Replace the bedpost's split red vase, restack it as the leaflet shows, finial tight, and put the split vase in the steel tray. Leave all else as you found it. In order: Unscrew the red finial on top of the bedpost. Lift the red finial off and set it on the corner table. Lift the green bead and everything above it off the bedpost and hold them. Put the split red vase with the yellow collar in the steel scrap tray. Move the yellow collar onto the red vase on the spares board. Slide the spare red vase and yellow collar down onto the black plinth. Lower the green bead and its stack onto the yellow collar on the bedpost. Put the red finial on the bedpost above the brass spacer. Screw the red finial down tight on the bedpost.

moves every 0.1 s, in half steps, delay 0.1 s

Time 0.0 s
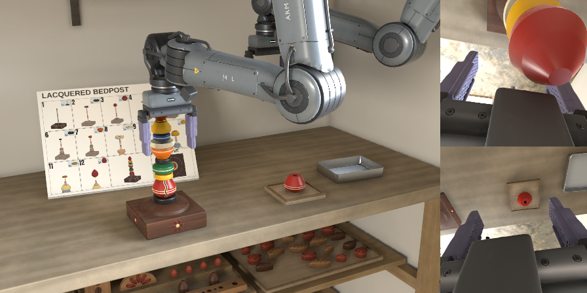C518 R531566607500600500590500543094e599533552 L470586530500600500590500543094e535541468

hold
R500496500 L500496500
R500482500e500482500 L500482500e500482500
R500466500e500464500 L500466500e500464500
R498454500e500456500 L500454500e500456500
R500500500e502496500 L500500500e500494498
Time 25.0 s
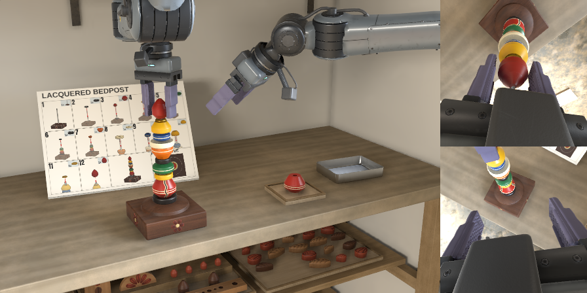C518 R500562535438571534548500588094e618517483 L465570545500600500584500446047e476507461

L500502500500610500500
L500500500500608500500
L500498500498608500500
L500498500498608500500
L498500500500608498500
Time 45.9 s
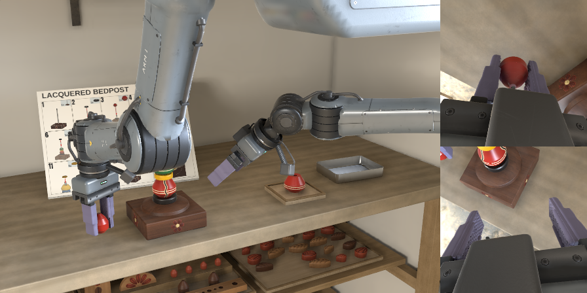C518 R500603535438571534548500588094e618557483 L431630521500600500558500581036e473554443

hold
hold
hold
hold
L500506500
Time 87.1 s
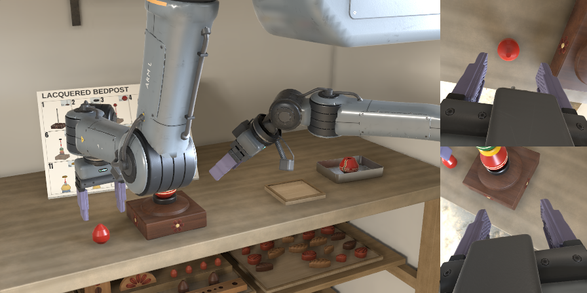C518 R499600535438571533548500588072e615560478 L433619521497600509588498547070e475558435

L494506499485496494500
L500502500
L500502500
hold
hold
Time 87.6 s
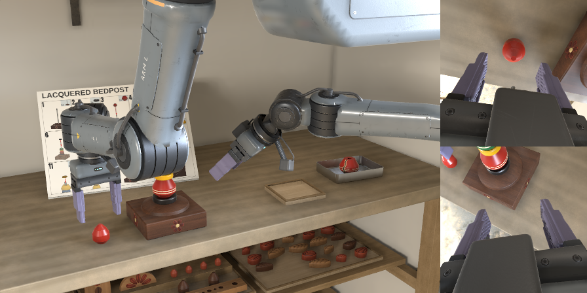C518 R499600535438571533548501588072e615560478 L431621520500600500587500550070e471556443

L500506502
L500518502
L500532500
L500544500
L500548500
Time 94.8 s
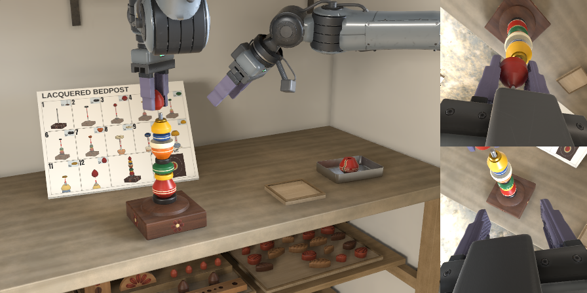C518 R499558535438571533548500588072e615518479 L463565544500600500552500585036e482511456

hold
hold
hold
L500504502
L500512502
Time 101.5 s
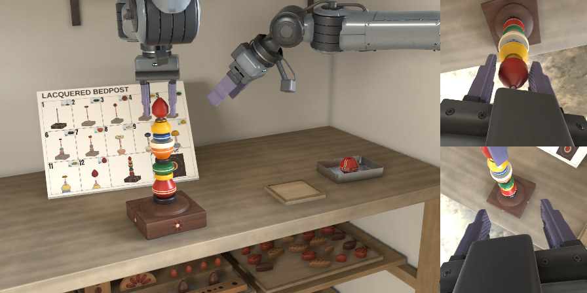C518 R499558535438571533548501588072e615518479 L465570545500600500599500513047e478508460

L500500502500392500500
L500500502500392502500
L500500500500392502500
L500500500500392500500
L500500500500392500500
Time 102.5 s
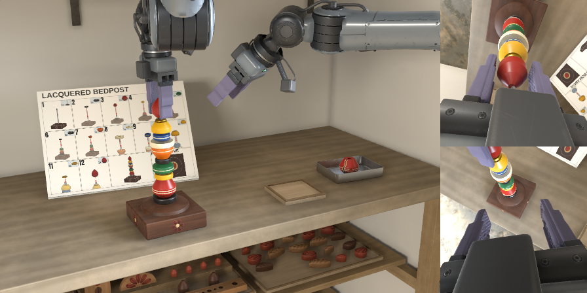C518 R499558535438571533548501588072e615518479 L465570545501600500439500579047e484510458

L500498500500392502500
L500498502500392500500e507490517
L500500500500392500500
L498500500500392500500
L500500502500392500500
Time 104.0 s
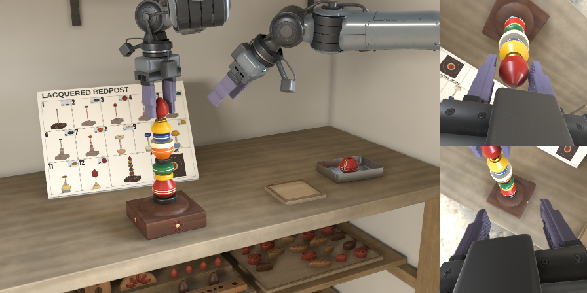C518 R499558535438571533548501588072e615518479 L465570546500600500432500426047e490503470

L500500500500500500463
L500500500500508500500
L500500502500548500500
L500500502500588500500
L500500500500606500500e480524465
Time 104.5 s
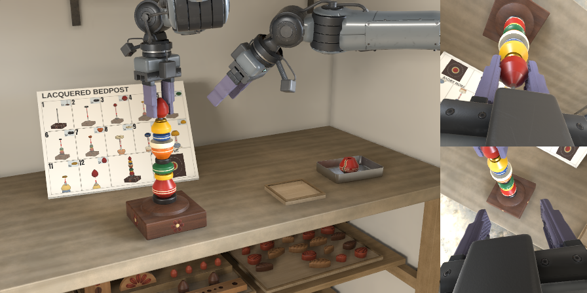C518 R499558535438571533548501588072e615518479 L465570545500600500422500438036e489504468

L500500500500610500500
L500500500502608500500
L500500500502608500500
L498500500500610500500
L498500500500610500500
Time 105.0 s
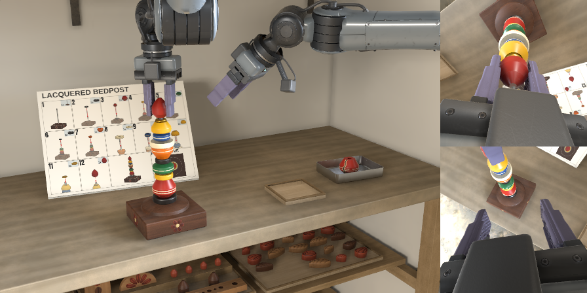C518 R499558535438571533548501588072e615518479 L465570545500600500406500535036e485509460

L498500500500610500500
L498500500500610500500
L498500502502610500500
L496500503502608500500
L496500503500608500500
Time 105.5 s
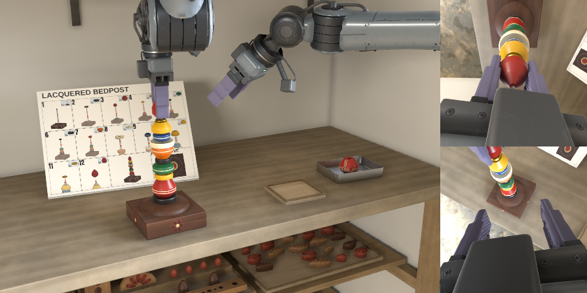C518 R499558535438571533548501588072e615518479 L465570545500600500484500599036e483510457

L496500503500610500500
L498500502502610500500
L498500502502610500500
L499500504502610500500
L499500504502608500500e480488517
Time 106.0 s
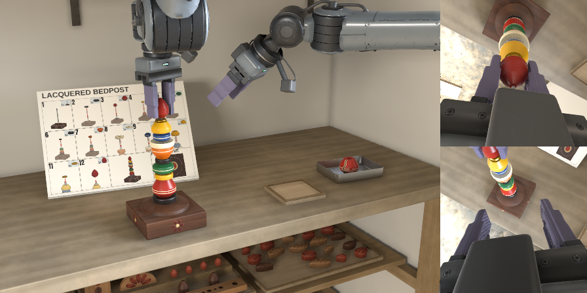C518 R499558535438571533548501588072e615518479 L465570545500600500577500563036e481510457

L499500504500608500500
L499500504500610500500
L499500504500610500500
L501500504500610500500
L501500504500610500500
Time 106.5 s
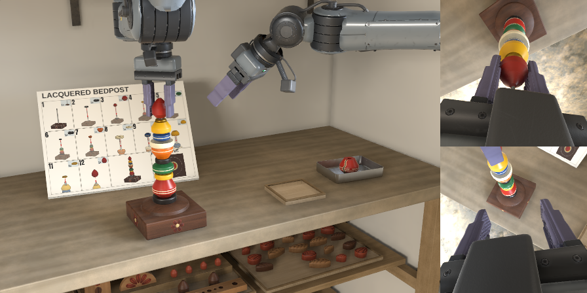C518 R499558535438571533548501588072e615518479 L465570545500600500594500465036e475507462

L501500504500608500500
L501500504500608500500
L501500504500610500500
L503500504500610500500
L503500504500610500500
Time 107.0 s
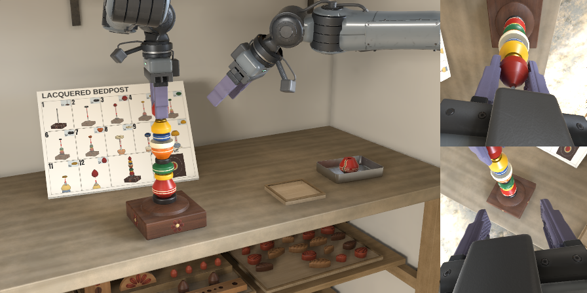C518 R499558535438571533548501588072e616518479 L465570545500600500517500401036e466500468

L502500502500610500500
L502500502500608500500e478478512
L502500502500608500500
L502500502500610500500
L500500500500610500500
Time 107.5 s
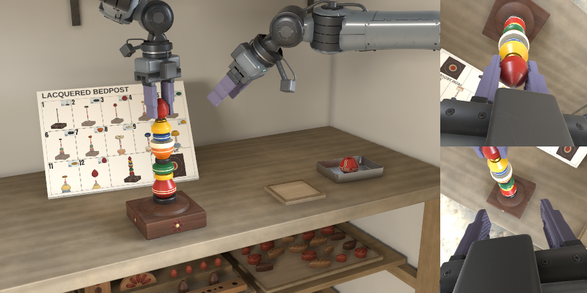C518 R499558535438571533548501588072e615518479 L465570545500600500423500436036e458493471

L500500500500608500500e485484508
L500500500500608500500
L500500500500602500500
L500500500500564502500
hold
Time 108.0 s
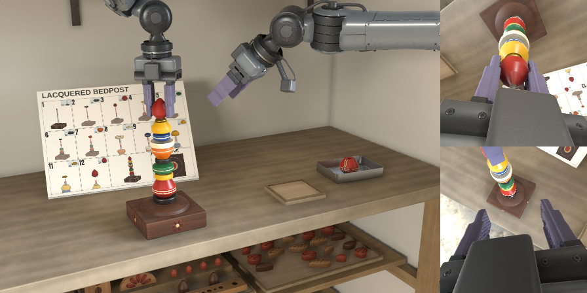C518 R499558535438571533548501588072e616518479 L465570545500600500406500533036e454488474

hold
L498500500500500500500
hold
hold
L498500500500500500511
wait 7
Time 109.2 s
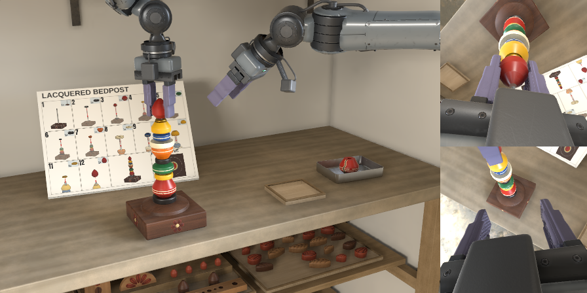C518 R499558535438571533548501588072e615518479 L465570545501600500409500542036e453487474

hold
hold
L502500500500492500500
L502500500500454500500
L500500500500412500500
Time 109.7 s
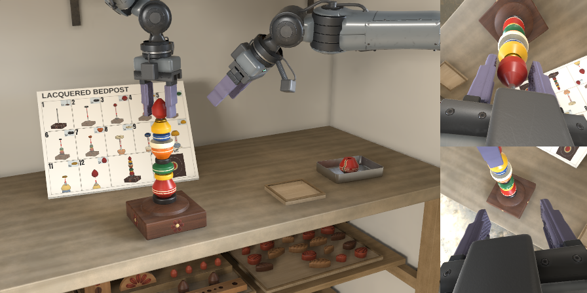C518 R499558535438571533548501588072e615518479 L465570545500600500406500535047e453487474

L500500500500394500500e519522491
L500500500500390500500
L502500500500390500500
L500500500500392500500
L500502500500392500500
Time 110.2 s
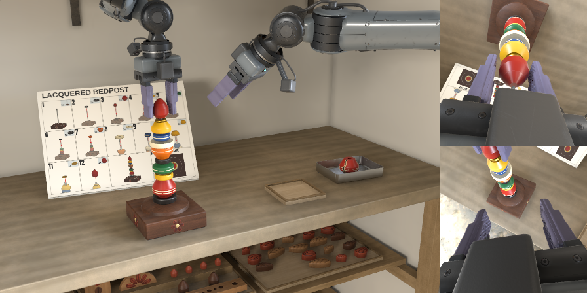C518 R499558535438571533548501588072e615518479 L465570546500600500421501439047e457492472

L500500500498390500500e529524489
L500500500498390500500
L502502500500392500500
L500500500500392502500
L500500500500392502500
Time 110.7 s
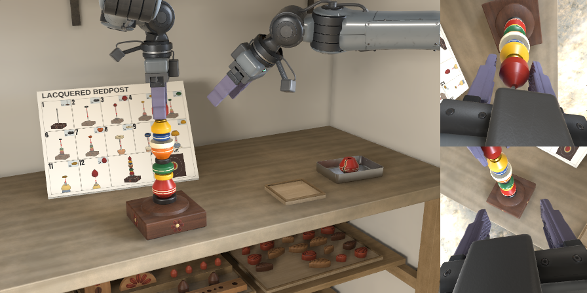C518 R499558535438571533548501588072e615518479 L465570546500600500513500401047e464498469

L500500500500392500500
L500500498500390500500
L500500500500392500500
L500502500500392500500
L500500500500392500500
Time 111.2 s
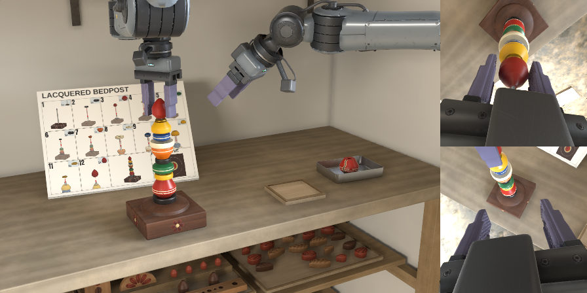C518 R499558535438571533548501588072e615518479 L465570545501600500592499462047e474505463

L500500500500392502500
L500500502500392502500
L500500500500392500500
L500500500500392500500
L500500500500392500500
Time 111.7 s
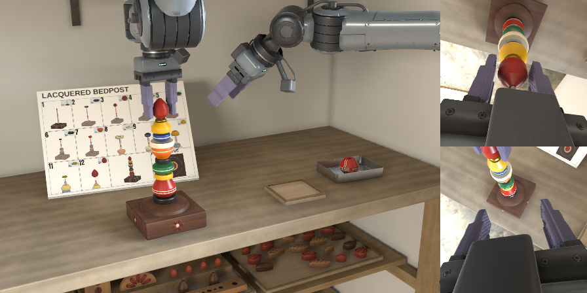C518 R499558535438571533548501588072e615518479 L465570545501600500579500561047e480509458

L500500500500392502500
L500500500500392502500
L500500500500392500500
L500500502500392500500
L500500502500392502500
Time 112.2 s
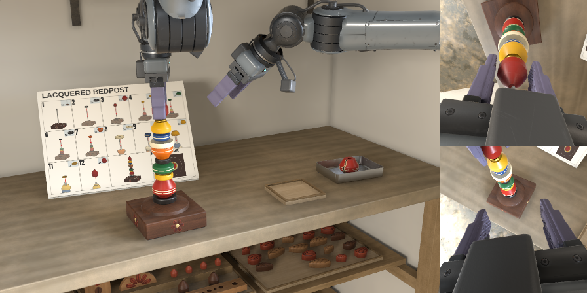C518 R499558535438571533548501588072e615518479 L465570545501600500487500599047e483510457

L500500500500392502500
L500500498500392500500
L500500500500392500500
L500500502500392500500
L500500502500392500500e507490517
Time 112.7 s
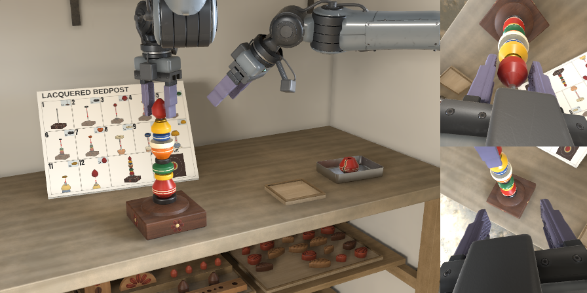C518 R499558535438571533548501588072e615518479 L465570545500600500408500538047e485509460

L500500498498392500500
L500500498498390500500
L500498502500390502500
L500500500500400502500
L500500500498440500500
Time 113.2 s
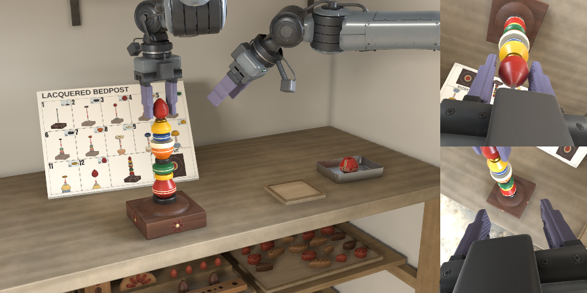C518 R499558535438571533548500588072e615518479 L465570546500600501421500439047e489505466

L500500500498480500500
hold
hold
L500500500500502500460
L500500500500500500460
L500500500500500500460
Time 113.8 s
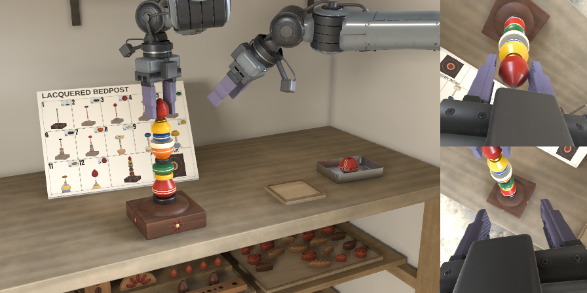C518 R499558535438571533548501588072e615518479 L465570545500600500433500426047e490503469

hold
hold
hold
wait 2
L500500500500500500490
L502500500500500500490
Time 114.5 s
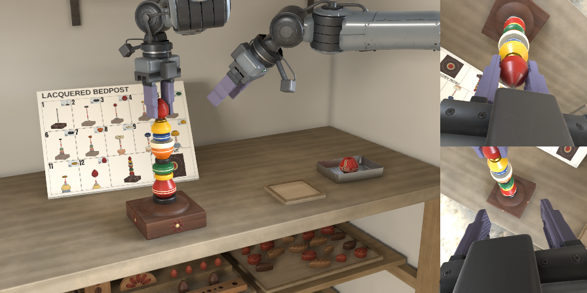C518 R499558535438571533548501588072e615518479 L465570545500600500432500426036e490503469

L500500500500508500490
L500500502500546500500
L500500502500588500500
L500500500500606500500e480522465
L500500500500610500500
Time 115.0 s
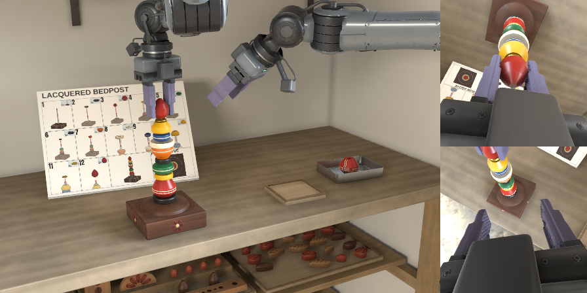C518 R499558535438571533548501588072e615518479 L465570545500600500411500454036e488505467

L500500500500610500500
L500500500500610500500
L500500500500610500500
L498500500500608500500
L498500500500608500500
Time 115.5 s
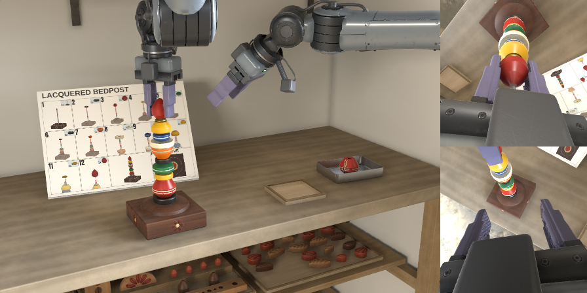C518 R499558535438571533548501588072e615518479 L465570545500600500416500554036e485509459

L498500500500610500500
L498500500500610500500
L498500502500610500500
L498500502500608500500
L498500502500608500500
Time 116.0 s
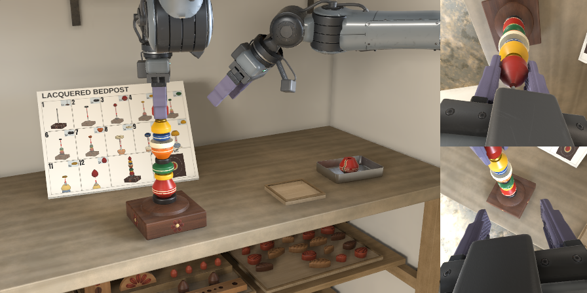C518 R499558535438571533548501588072e615518479 L465570545500600500504500600036e483510457

L496500503500610500500
L496500503500610500500
L498500502500610500500
L498500502500610500500e478490518
L499500504500608500500
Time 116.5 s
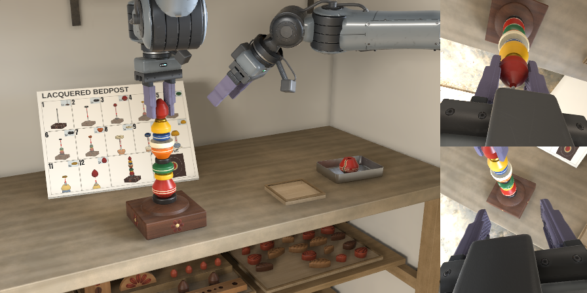C518 R499558535438571533548501588072e615518479 L465570545500600500589500546036e480509458

L499500504500608500500
L501500504500610500500
L501500504502610500500
L501500504500610500500
L501500504500610500500
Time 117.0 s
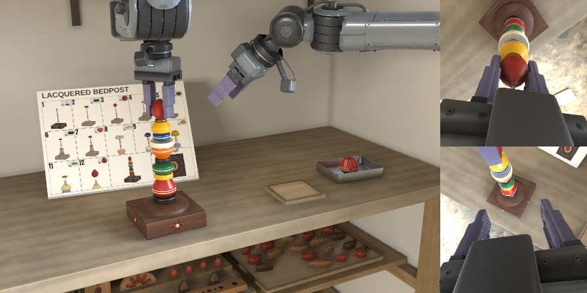C518 R499558535438571533548501588072e615518479 L465571545500600500584500446036e474506463

L501500504500610500500
L503500504502608500500
L503500504502608500500
L503500504500610500500
L502500502500610500500
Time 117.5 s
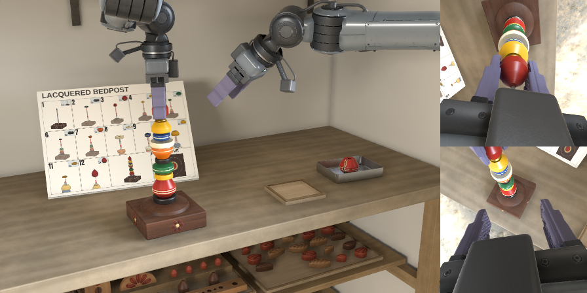C518 R499558535438571533548501588072e616518479 L465571545500600500496500400036e464498469

L502500502500608500500
L502500502500608500500
L502500502500610500500
L502500500500610500500
L500500500500608500500
